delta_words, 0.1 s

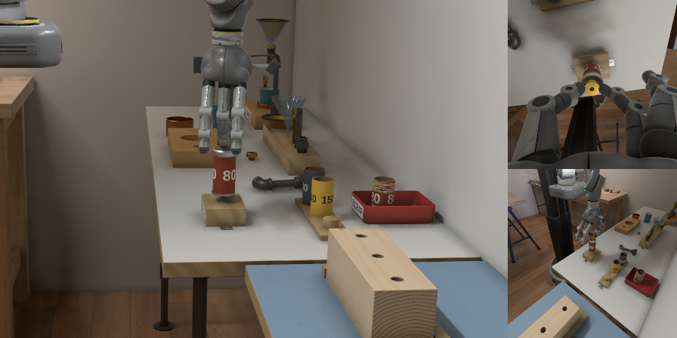R -45 334 1647, 0 100 0, -7 0 -100, 24, tips 0 -25 175, 30 94 176, 0 22 178, -30 94 176. Camera 1330, 1 24 97, 100 -3 0

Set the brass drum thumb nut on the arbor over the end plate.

R left 1 away 1 cw 26 close 15t500508497m500487496r500500500
